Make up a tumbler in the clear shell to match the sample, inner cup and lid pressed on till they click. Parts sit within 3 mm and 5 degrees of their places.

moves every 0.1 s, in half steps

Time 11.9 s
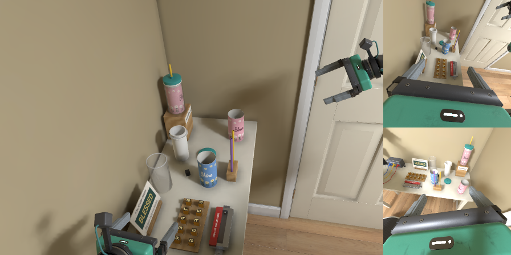C540 R589639451414548517505474596110e675692414 L462649345528544585596496471110e463689233

R501498496 L501498496
B500495505
B500483517
B501468533
B502454546
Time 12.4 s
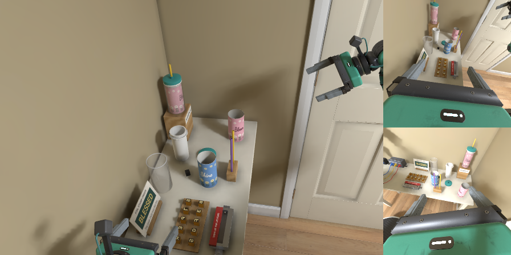C540 R581639457413548511498474596110e672692423 L462649341522544587597496478110e469689232

L506498509 B503447553
B503444556
B502448553
B501458544
B501471531
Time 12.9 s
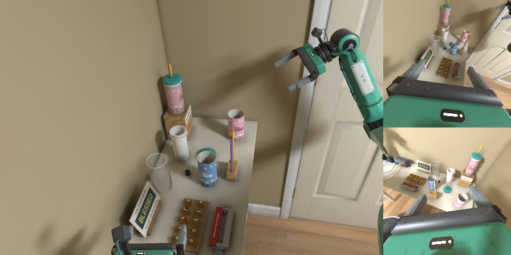C540 R562640474413548495480474595110e656692457 L465649339505545589600496496110e494689231

B501487514
R499494492
hold
hold
hold
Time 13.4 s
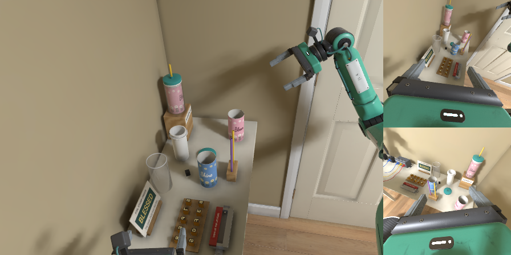C540 R560639474413548494479474594110e653692461 L465649337504544590600496497110e496689231

hold
hold
hold
hold
hold
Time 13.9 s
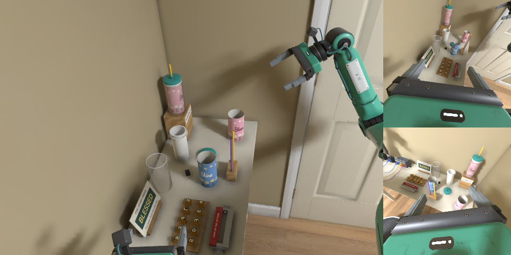C540 R560639474413548494479474594110e653692461 L465649338504544590600496497110e496689231

hold
R502492498e500492500 L502492498e500494502
R502480498e500480500 L502480498e500482502
R501466496e500468500 L501466496e500468502
R503454495e500456502 L501456496e498458502
R502444498e499448506 L502446498e496452503
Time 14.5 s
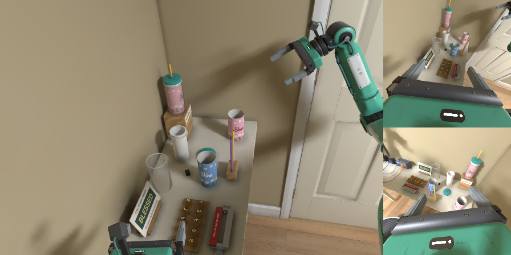C540 R560633474413548494479474594110e653685461 L465643338504544590600496497110e496683231

R502446498e499448506 L502448498e496452503
R502454498e500456502 L502456498e498458502
R502458498e500458500 L502458498e500460502
R501458496e500458500 L502458498e500460502
R501458496e500458500 L501458496e500460502
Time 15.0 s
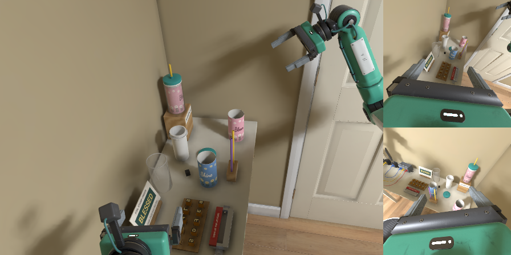C540 R560621475413548494479474594110e653673462 L465631338504544590600496497110e496670231

R502454498e500456500 L501456496e500458502
R502454498e500454500 L502454498e500456502
R503454495e500454500 L504456497e500456502
R503454495e500456500 L504456497e500458502
R502456498e500458500 L501458496e500458500
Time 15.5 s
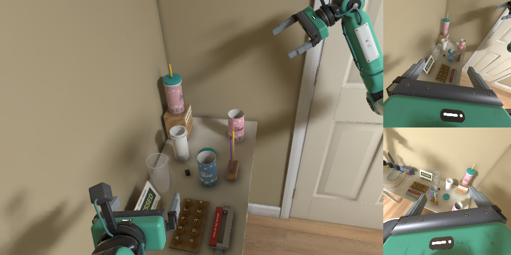C540 R560609474413548494479474594110e653661461 L465619338504544589600496497110e496659231

R502466498e501466496 L501466496e502464500
R502480498e501478496 L501480496e504478499
hold
hold
hold
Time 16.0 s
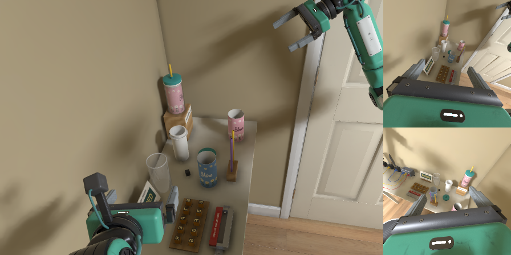C540 R560605475413548494479474594110e653657461 L465615338504544589600496497110e496654231

hold
hold
R496514503497506496460
R488536510495512493460
R477562521492518487460
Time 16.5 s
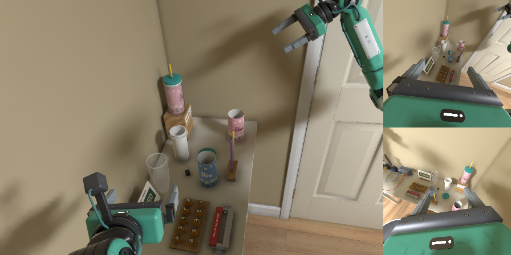C540 R558610477414551497484478596076e654658460 L465614338504544590600496497110e496654231

R471580528490524481460
R467592531488528480460
R467596531488530480500
R469596532488532480500
R469594532488530480500
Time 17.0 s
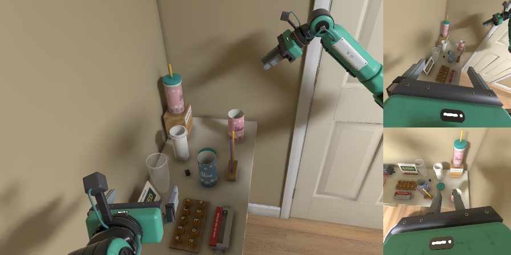C540 R549636486427567512507490599029e657658458 L465614338504544589600496497110e496654231

R469596530486530480500
R469596530486530480500 L502498498
R469594530488530480500
R469594530488530478500
R469592530488530478500
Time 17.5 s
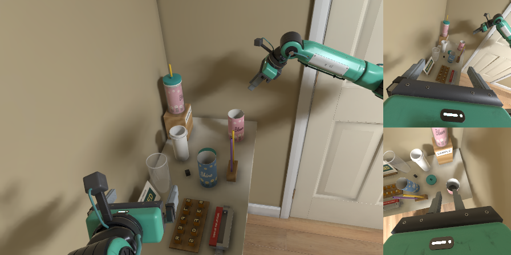C540 R540663495447582520533498594029e655650463 L465614338504544589600496497110e496654231

R471592530488530480500e461454530
R473590529488530482500e447486520
R477582527489526484500e436522508
R481560518492520487500
R487538508494514491500
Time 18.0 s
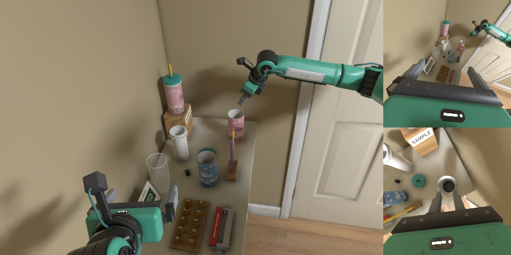C540 R533684502465591522553500585029e643649467 L465614338504545589600496497110e496654231

R494516503
hold
hold
R504496497500500500500
R500498498
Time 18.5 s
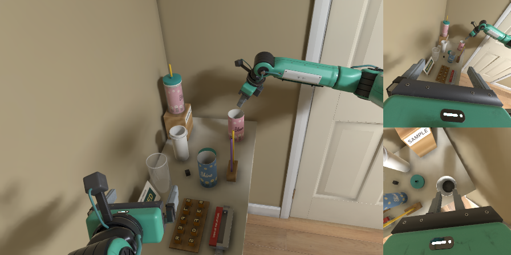C540 R532686502466592522555500584029e640650467 L465614338504544590600496497110e496654231

R492512501
R483526505
R476540511
R476546511
R483544505
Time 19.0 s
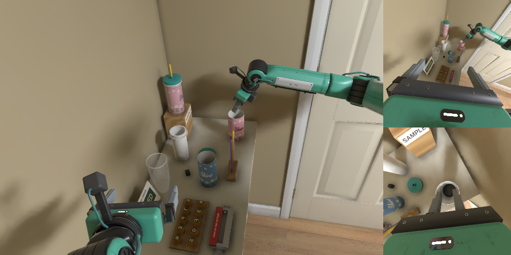C540 R527696505467592522555500584029e635656465 L465614338504544589600496497110e496654231

R494536501
R502530498
R504524497500500500517
R502512498
hold
